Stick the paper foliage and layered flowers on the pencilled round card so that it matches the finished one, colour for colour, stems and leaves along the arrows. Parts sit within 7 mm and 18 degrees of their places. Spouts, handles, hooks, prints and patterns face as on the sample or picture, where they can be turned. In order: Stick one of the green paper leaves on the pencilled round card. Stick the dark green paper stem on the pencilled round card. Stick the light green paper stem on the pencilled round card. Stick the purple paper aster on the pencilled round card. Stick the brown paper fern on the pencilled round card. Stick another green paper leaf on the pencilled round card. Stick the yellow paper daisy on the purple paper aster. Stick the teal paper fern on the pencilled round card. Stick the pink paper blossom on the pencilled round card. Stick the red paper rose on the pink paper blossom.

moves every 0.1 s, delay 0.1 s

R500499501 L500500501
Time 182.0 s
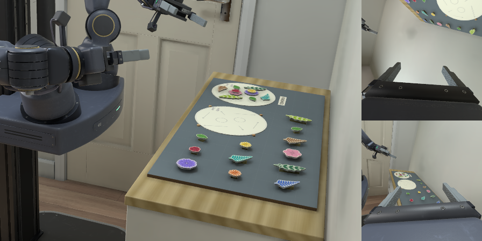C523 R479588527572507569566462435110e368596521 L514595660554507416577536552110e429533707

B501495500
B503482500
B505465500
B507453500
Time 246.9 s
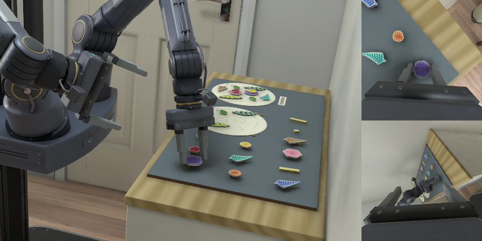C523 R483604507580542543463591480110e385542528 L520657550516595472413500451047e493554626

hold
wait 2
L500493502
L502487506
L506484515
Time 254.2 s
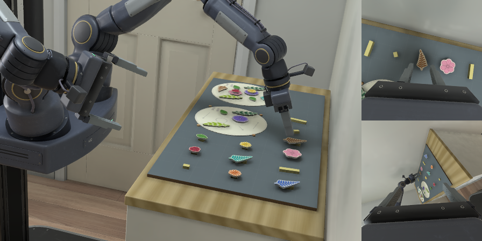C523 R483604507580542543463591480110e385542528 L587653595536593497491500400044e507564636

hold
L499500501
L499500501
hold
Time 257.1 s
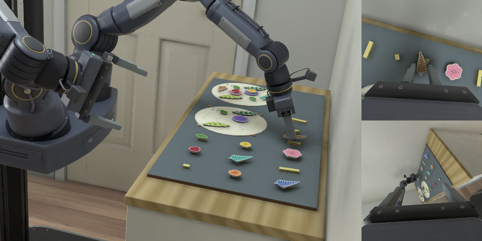C523 R483604507580542543463591480110e385542528 L589657598536593497491500400032e509566637

hold
hold
L499493501500503500500
L497487502499507500500
L493483505499512500500
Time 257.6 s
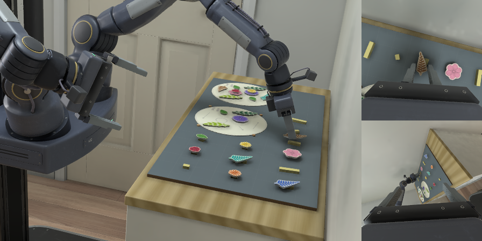C523 R483604507580542543463591480110e385542528 L589655598536593496489500401032e508564638

L489485508500516500500
L484487511500519500500
L481490513500520500500
L479492514500520500500
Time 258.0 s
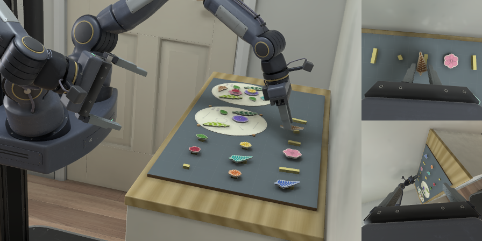C523 R483604507580542543463591480110e385542528 L584650601534593488466500406032e506558649

L479495514500520500500
L478498515500519500500
L478499515500519500500
L478499515500520500500
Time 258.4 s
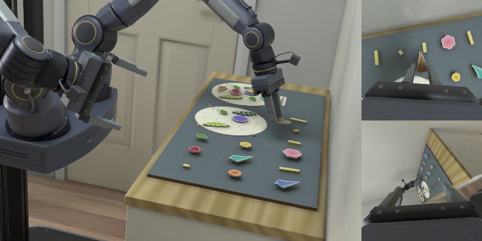C523 R483604507580542543463591480110e385542528 L576648606530593479442500419032e503555661

L479499514500520500500
L479500515500520501500
L479500514500519501500
L478499515500519500500
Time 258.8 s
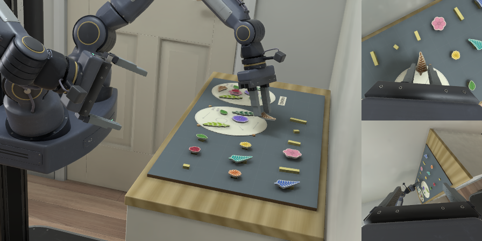C523 R483604507580542543463591480110e385542528 L566648613522593471419500441032e501554672

L478499515500519500500
L478499515500520500500
L478500515500519501500
L478500515500519500500
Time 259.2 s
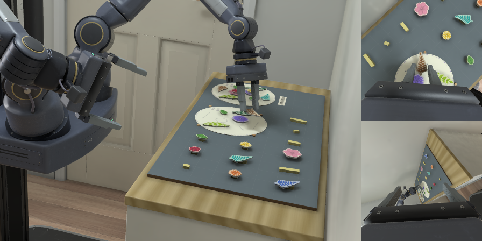C523 R483604507580542543463591480110e385542528 L558648618514593467408501462032e497554681

L477500516500520500500
L478500515500520500500
L478499516500519500500
L478500515500519500500
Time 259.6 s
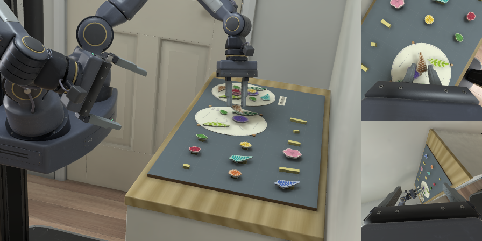C523 R483604507580542543463591480110e385542528 L549648624505593464401501488032e494554688

L478500516500520500500
L478502516500520501500
L479503516500519501500
L478507516500519500500
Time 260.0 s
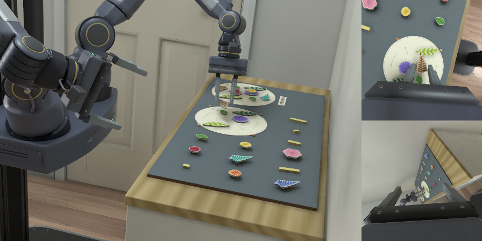C523 R483604507580542543463591480110e385542528 L540649631493593464402500520032e491554694

L479510515500519500500
L483511512500519500500
L487512510500518500500
L492509506500513500500
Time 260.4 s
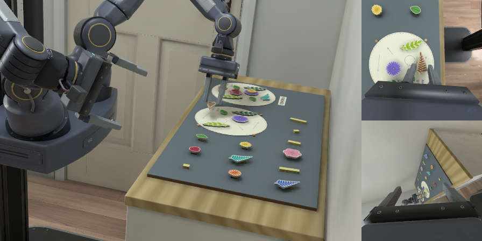C523 R483604507580542543463591480110e385542528 L533653635485593467409500542032e491557697

L495506503500507500500
hold
hold
hold
